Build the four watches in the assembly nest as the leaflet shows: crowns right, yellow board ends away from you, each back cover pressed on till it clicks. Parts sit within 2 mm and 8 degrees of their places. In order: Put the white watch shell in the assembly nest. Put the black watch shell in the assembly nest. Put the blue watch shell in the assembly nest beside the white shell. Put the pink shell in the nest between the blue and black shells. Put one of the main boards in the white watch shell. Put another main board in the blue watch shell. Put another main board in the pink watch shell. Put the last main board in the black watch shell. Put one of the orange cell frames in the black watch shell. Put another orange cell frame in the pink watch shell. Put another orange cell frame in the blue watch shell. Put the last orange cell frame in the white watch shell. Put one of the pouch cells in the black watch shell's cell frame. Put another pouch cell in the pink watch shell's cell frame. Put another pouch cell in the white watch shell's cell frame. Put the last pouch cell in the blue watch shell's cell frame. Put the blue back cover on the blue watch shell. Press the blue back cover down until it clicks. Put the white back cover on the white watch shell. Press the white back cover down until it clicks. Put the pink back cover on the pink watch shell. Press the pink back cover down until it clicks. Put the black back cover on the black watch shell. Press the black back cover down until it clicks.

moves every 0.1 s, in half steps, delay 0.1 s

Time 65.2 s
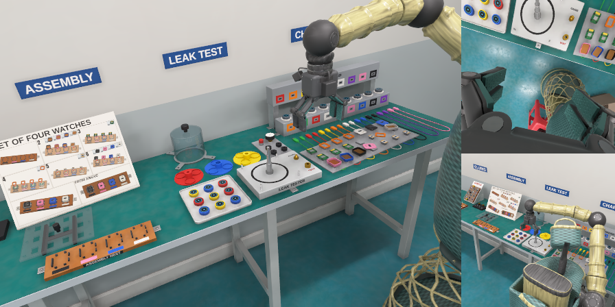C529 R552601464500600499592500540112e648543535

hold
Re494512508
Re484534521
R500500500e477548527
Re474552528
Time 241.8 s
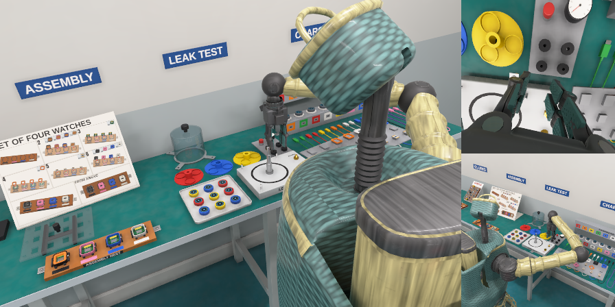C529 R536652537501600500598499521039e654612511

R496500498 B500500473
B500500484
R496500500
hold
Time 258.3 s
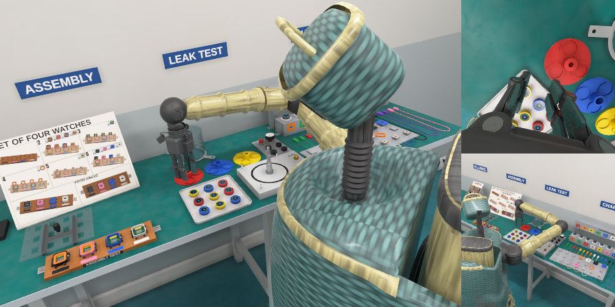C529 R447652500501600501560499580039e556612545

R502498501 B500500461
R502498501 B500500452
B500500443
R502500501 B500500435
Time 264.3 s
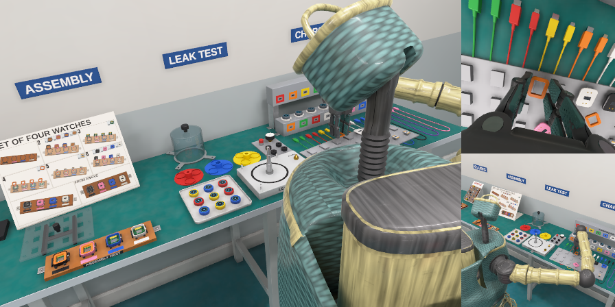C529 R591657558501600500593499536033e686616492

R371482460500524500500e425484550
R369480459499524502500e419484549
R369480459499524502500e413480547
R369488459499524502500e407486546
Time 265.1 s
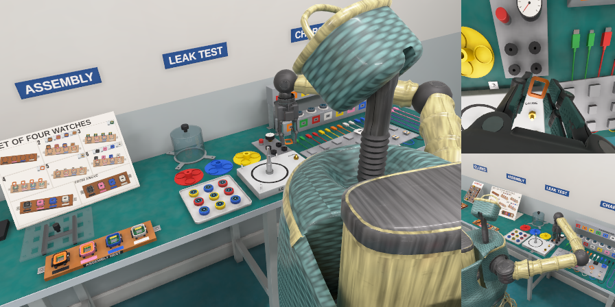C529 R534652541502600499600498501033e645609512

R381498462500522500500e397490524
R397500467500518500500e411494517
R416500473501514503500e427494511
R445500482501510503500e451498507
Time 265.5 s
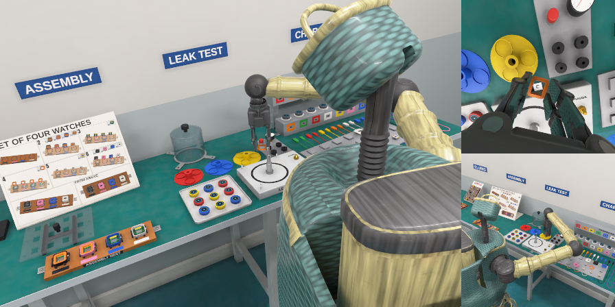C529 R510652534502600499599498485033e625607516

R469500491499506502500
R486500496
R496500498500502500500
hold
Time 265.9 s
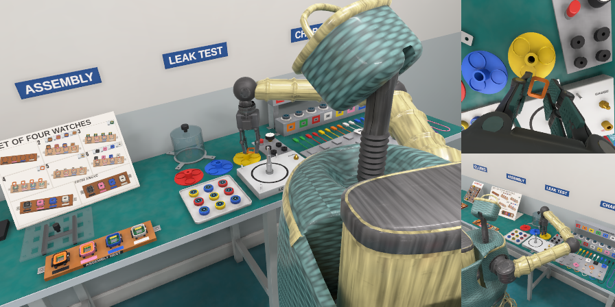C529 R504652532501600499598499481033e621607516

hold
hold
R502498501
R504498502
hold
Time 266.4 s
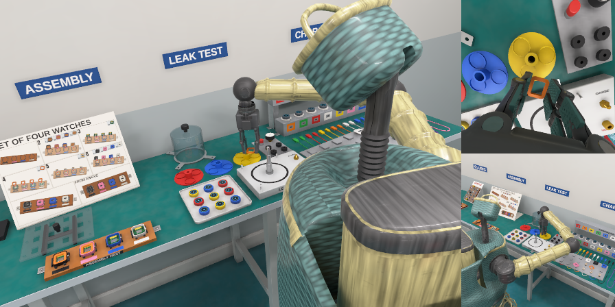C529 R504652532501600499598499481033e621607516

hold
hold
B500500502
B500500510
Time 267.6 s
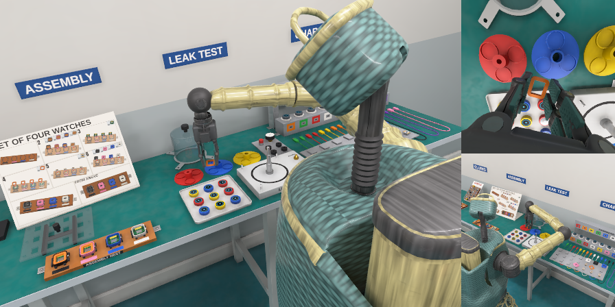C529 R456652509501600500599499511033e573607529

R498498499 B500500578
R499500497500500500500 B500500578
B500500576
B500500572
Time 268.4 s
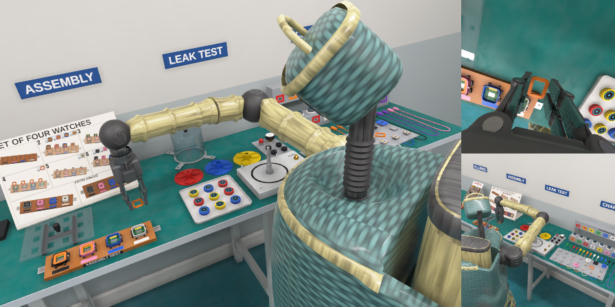C529 R405652456501600500586499551033e504607522

B500500530
R501500503 B500500519
hold
R503500503
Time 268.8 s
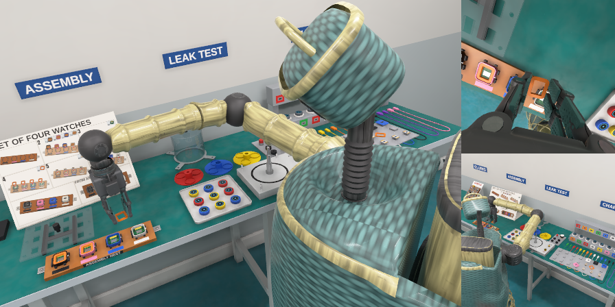C529 R399652447501600501583499556033e494607518

hold
hold
hold
R488520464500514500500
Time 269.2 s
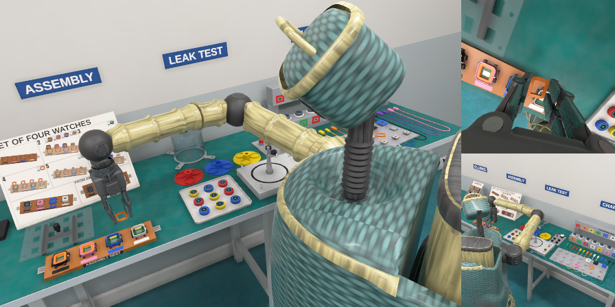C529 R400652447501600500583499556033e494607518

R477538433500528500500
R477540435502526501500
R485528456500518500500
R494514480
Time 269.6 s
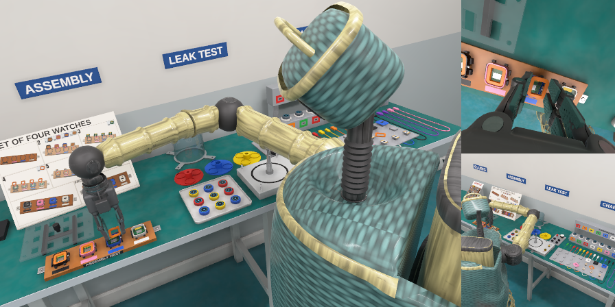C529 R395659435501600500592499540033e486608512

R499504493500502500500
hold
R500498500
hold
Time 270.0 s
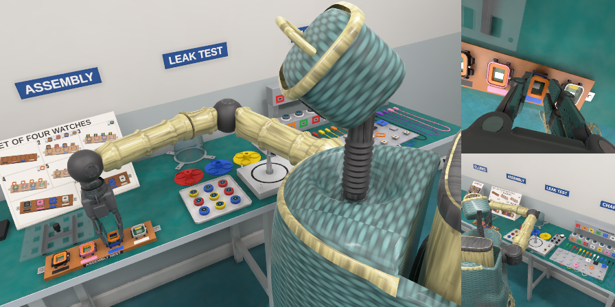C529 R395659435501600501592499540033e486608511

R499504497
R499506497499500502500
R500506500
hold
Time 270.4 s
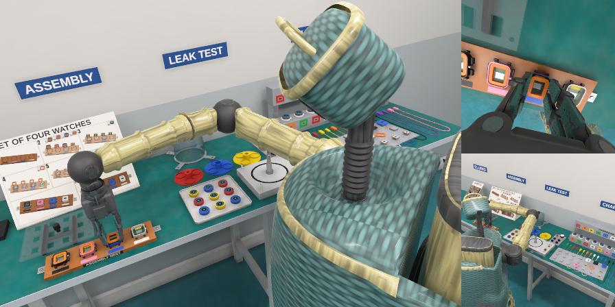C529 R395661434501600500592499540033e486609511

hold
R500500500
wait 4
R499500497
R500502496
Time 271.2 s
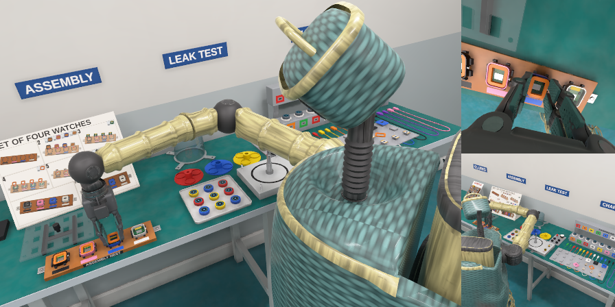C529 R395661434501600500592499540033e486609511

hold
hold
hold
R498498499500500500510
R498498499500500500506
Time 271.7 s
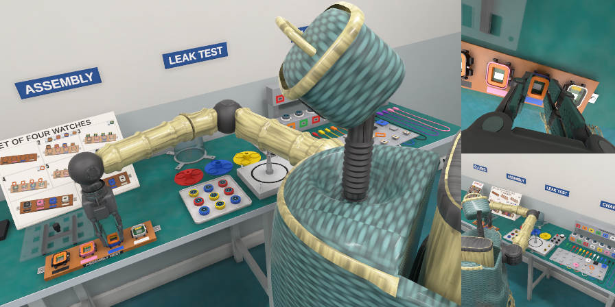C529 R395661434501600500592499540034e485609511

hold
hold
hold
hold
R505488504500502500500
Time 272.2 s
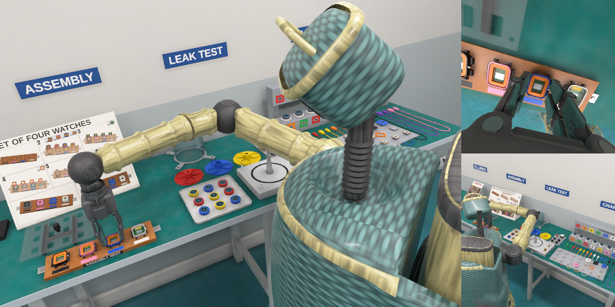C529 R395661434501600500592499540039e485609511

R510478511500504500500e511494509
R525478527500510500500e525496522
R540484544500516500500e543494537
R551476562500522500500e561488549
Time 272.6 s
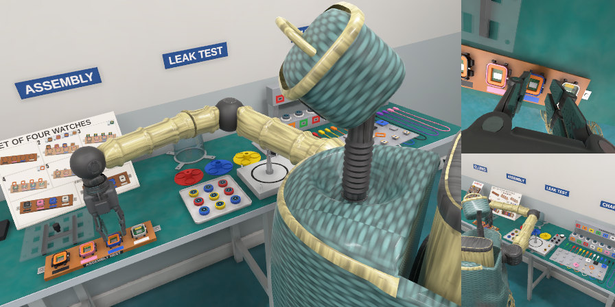C529 R400657440500600501594499533039e491608516

R559468570500526500500e568486550
R563478574500528500500e577494554
R565492575499528497500
R564498577499528497500
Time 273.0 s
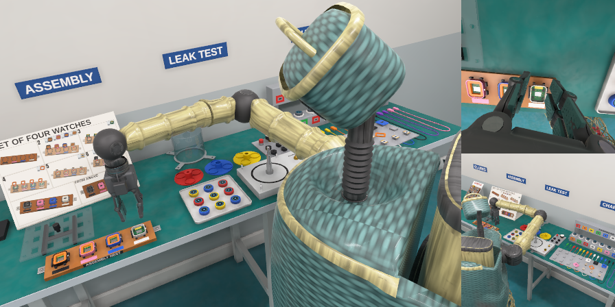C529 R411652453500600500599500516039e508606528

R564500577501528498500
R564498577501526498500e584502542
R564494577500526500500e586506538
R563494574500528500500e586504534
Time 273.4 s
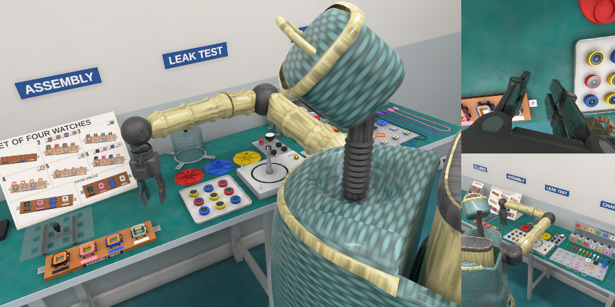C529 R426652470500600500600500495039e527607537

R563496574501528498500e586506532
R563498574501526498500
R564498577501528498500
R565498575500528500500
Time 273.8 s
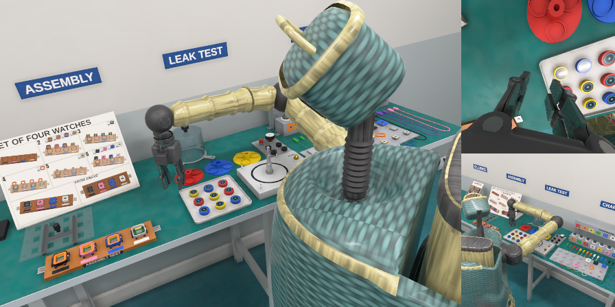C529 R442651489501600500596499472039e546607543

R563500574500526500500e591508517
R559502570501524498500e584510513
R551502562499522497500e568512509
R536500542501516498500
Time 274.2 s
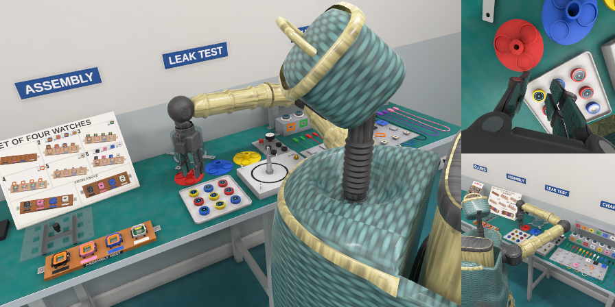C529 R453652502501600500590499457039e565609546

R520500524500510500500
R507500510
hold
hold
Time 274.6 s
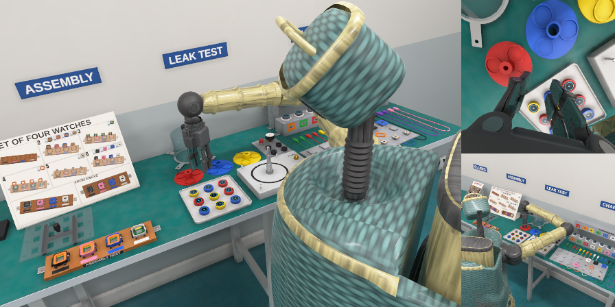C529 R457652507501600499587499451039e569610547

hold
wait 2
B500500495
B500500484
B500500472
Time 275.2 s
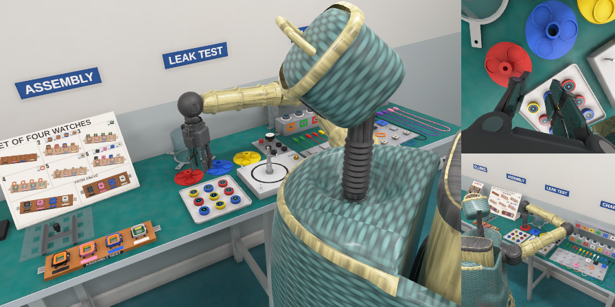C529 R459652508501600499587499450039e572610546

R504498502 B500500461
B500500452
B500500443
R503500499 B500500435
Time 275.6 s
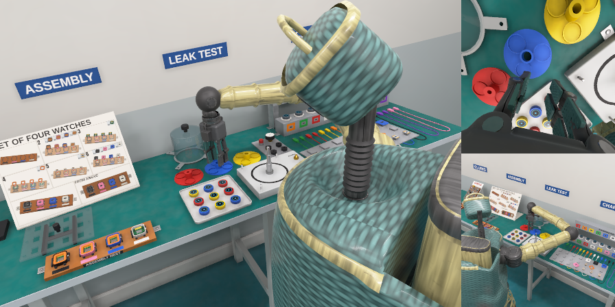C529 R478652519501600499580499439039e598610542

R503500499500502500500 B500500429
B500500425
R500498500 B500500422
B500500422
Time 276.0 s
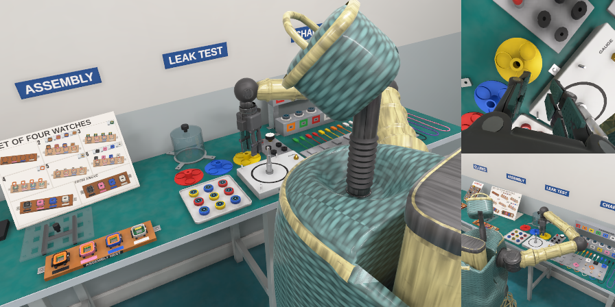C529 R514652532501600499564499423039e638610528

B500500423
B500500426
B500500431
B500500437
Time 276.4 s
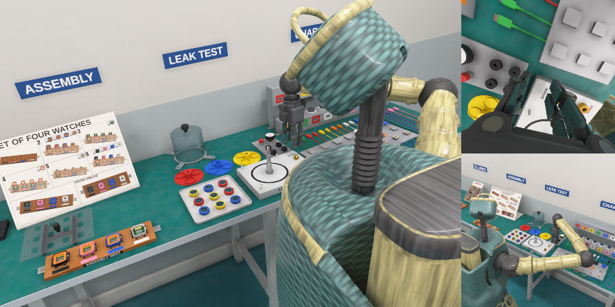C529 R554652537500600499545499411039e672610505

B500500445
B500500454
R496500500 B500500464
B500500475
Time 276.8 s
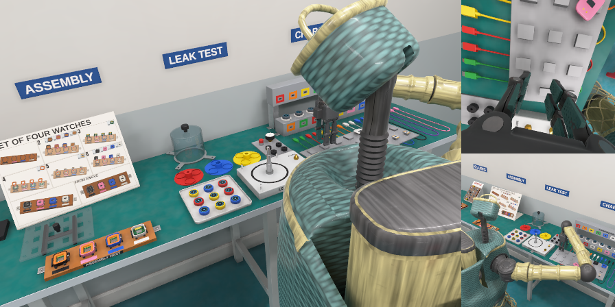C529 R584652535500600499529499404039e692610487

B500500487
R496498500501498498500
hold
hold
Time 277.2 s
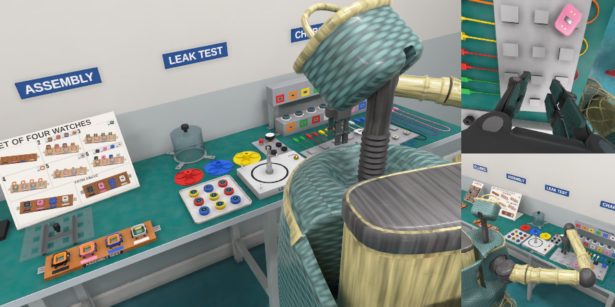C529 R587652534500600499528499404039e694610484

hold
R518498508500506500500
R538498519500514500500
R564498533500522500500
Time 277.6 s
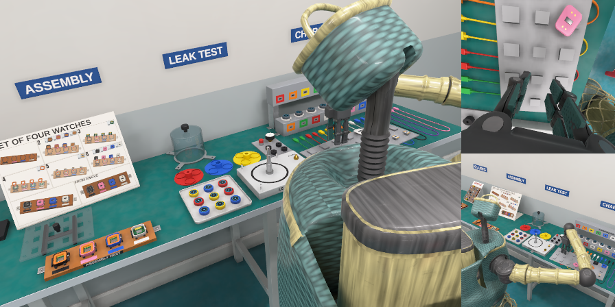C529 R590652535501600499525499403039e696610482

R583502544500528500500
R593504548500532500500e539514463
R594506549500532500500e535518465
R593510548500532500500
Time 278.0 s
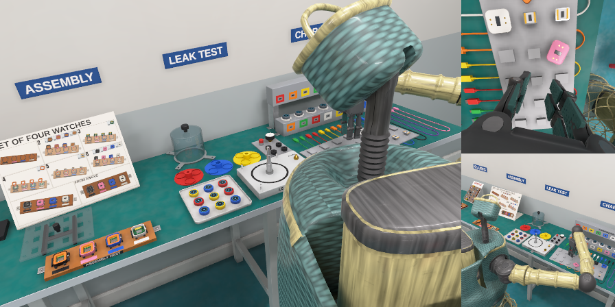C529 R608652545500600499503499400039e704612475

R593514548501532498500
R593518546501532498500
R593520546501532498500
R584522542500530500500
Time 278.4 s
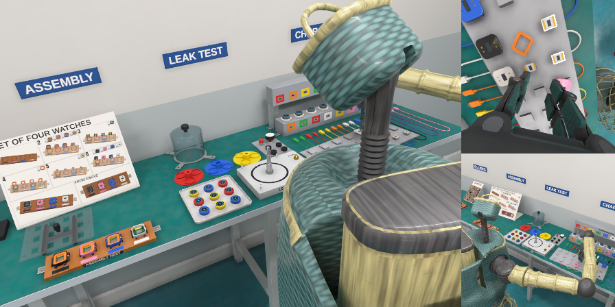C529 R631656556500600498476498403039e709613468

R572520539501526498500e514514484
R551516527501518498500
R528510515501510498500
R510502507503504499500
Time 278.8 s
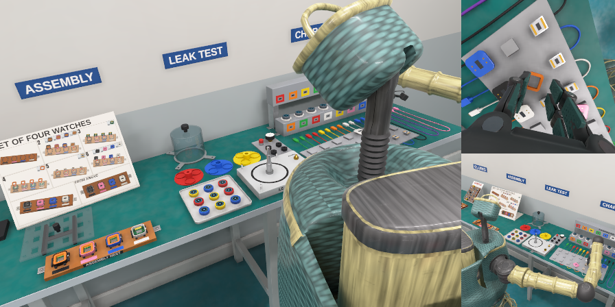C529 R642660562500600498463498407039e711615466

hold
hold
hold
R498510499
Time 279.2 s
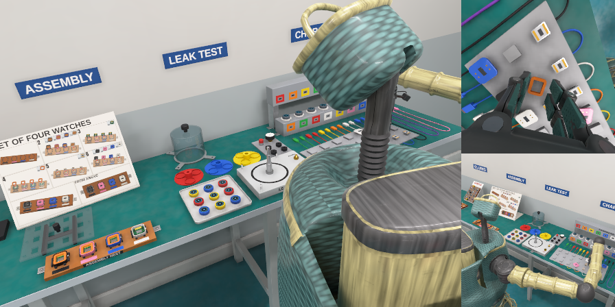C529 R643660563500600499462499407039e711615466

R496520498
R498524499
R498518499
R498512499
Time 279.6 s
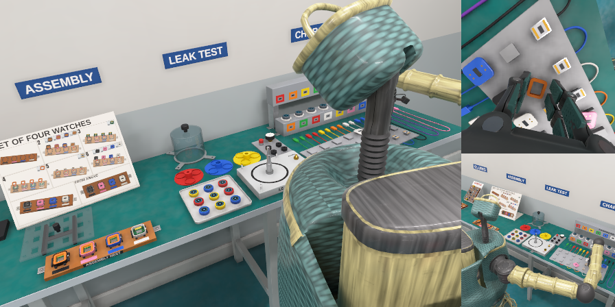C529 R643665563500600499462499407039e712617466

R498506499
hold
R498500499500502500490
hold
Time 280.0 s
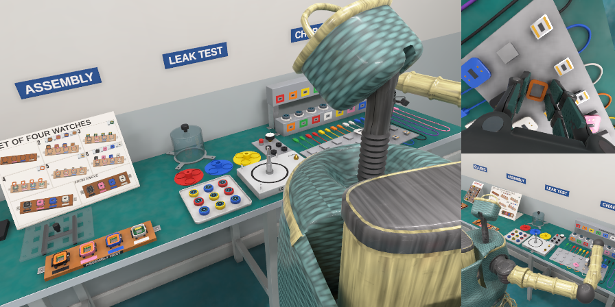C529 R643666563500600499462499408039e712617466

hold
R501500498
hold
hold
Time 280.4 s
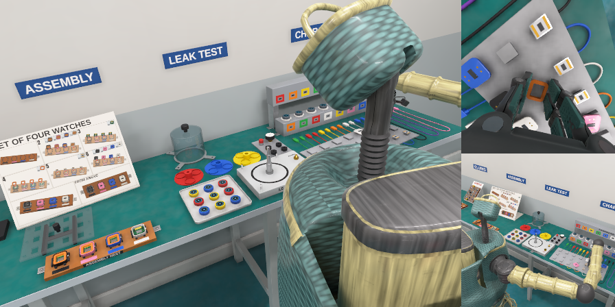C529 R643666562500600499461499408033e712617466

R500498500
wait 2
R491482496500498500500
R481468494500494500500
R459470488500488500500
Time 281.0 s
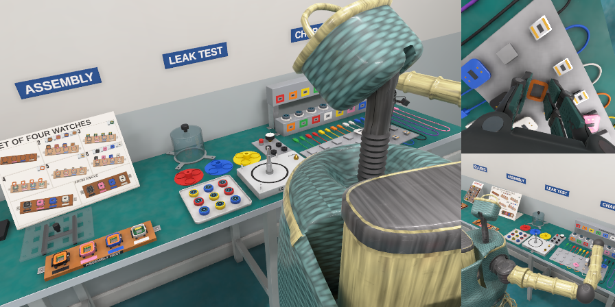C529 R642663562500600499462499407033e711616466

R437480483500482500500
R412486476500474500500e475498531
R395486471500468500500e467500540
R383484467500466500500
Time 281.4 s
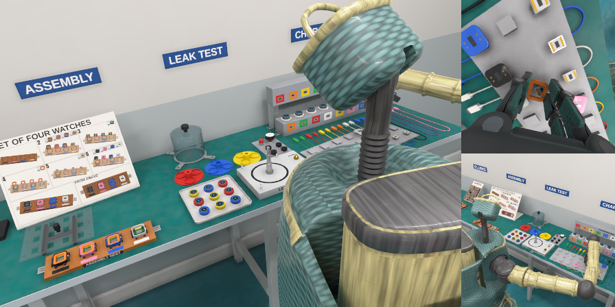C529 R627659558500600499478499403033e706615472

R377482467500464500500
R375482466500464500500
R378486465498464499500e443490553
R378488465497464501500e438496556
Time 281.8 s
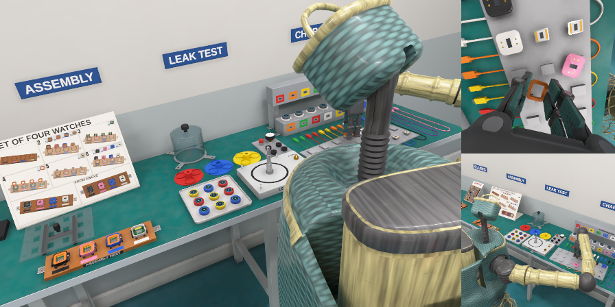C529 R601656551501600499504499400033e695611484

R379490466499464502500
R375488466499464502500
R375490466500464500500e421488554
R377492467500464500500e417492553
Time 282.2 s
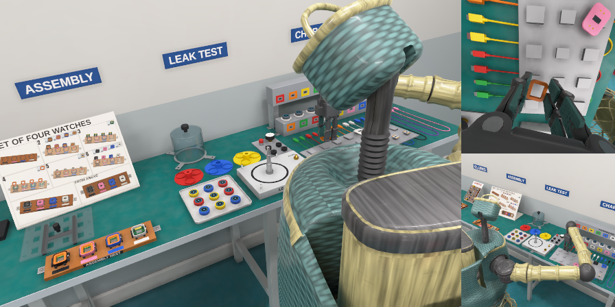C529 R574653544501600499531499405033e679608496

R379494466499464502500e414492549
R379494466499464502500e409490547
R378496465500464500500e405496545
R379496466500464500500
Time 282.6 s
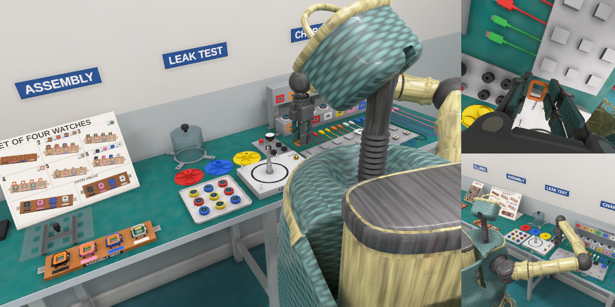C529 R548652537501600499556498417033e658607507

R388498467501466503500
R407500474501472503500
R424500479500478500500e432502520
R447500485500484500500
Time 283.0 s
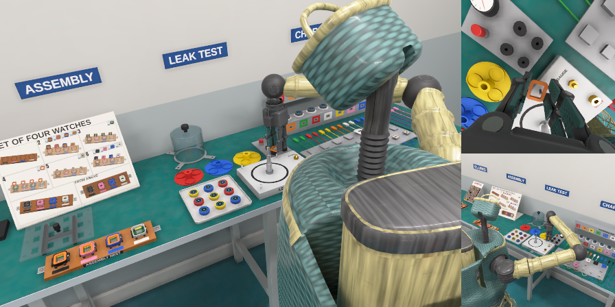C529 R523652530502600499575498434033e640605513

R469500491500490500500
R486498496
R496500498
hold
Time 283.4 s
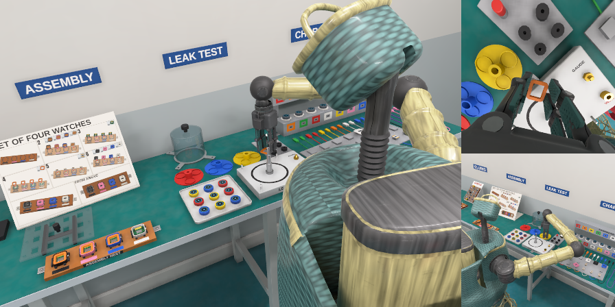C529 R519652529502600499578498437033e636605514

hold
hold
hold
B500500502
B500500510
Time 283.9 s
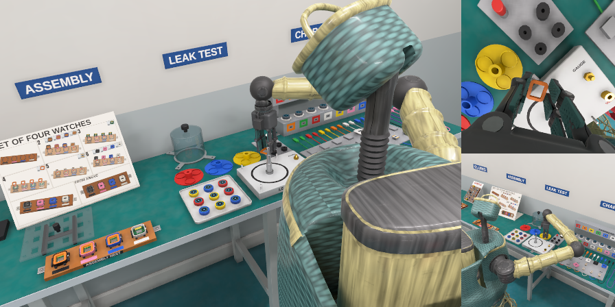C529 R518652529501600499578498438033e636605514

B500500521
R496500500 B500500533
B500500544
R496500498 B500500554
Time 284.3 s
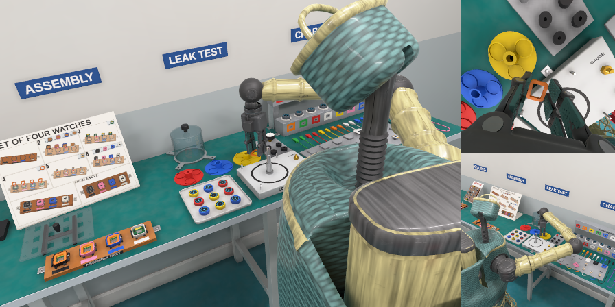C529 R500652524501600499585498447033e621605521

B500500562
B500500569
B500500573
R498498499 B500500577
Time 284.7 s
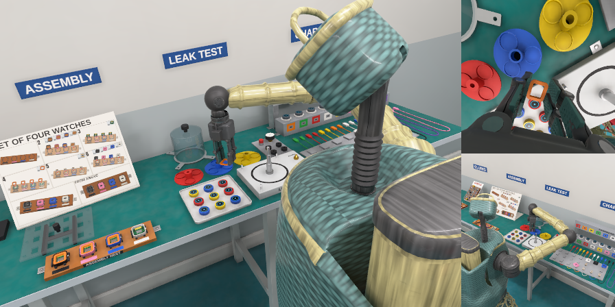C529 R471652511502600500593498463033e588605531

B500500578
R499500497 B500500578
B500500576
B500500572
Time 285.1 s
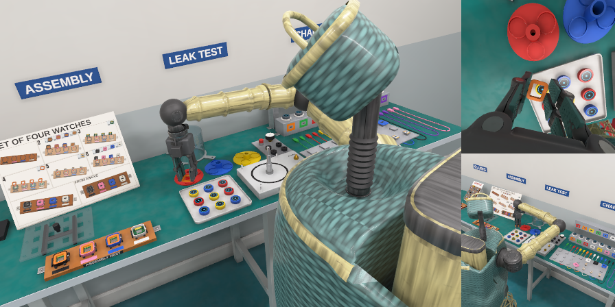C529 R439652487502600500599498485033e547605534

R500498500499500502500 B500500567
B500500559
R502500501 B500500551
B500500541
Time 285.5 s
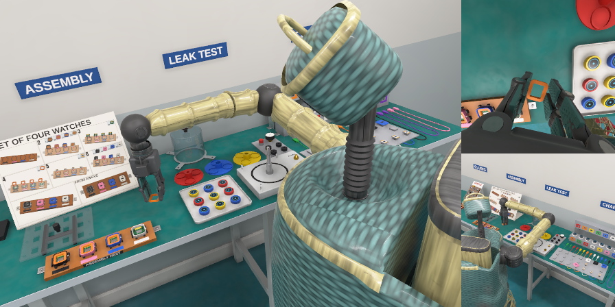C529 R418652464501600500600499504033e517605530

R502500501 B500500531
B500500519
R501498503 B500500508
R503498503
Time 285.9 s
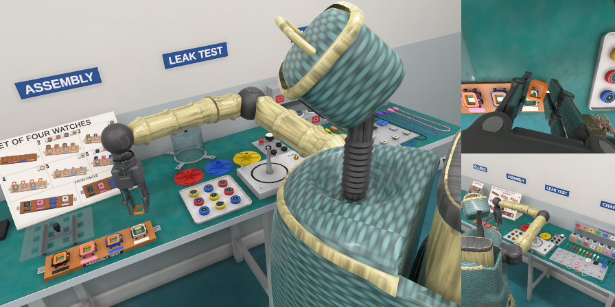C529 R412652455501600500599499510033e506605527

hold
hold
hold
R500502491500494500500
